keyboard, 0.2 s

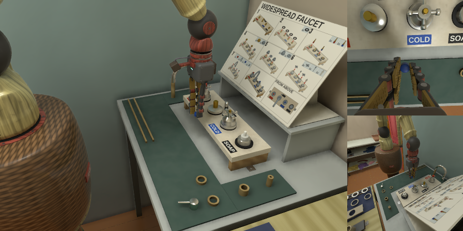R 77 481 764, 0 100 0, 33 0 -94, 17. Camera 599, 0 55 84, 100 1 0

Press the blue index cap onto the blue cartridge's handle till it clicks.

> d36 r23 x8
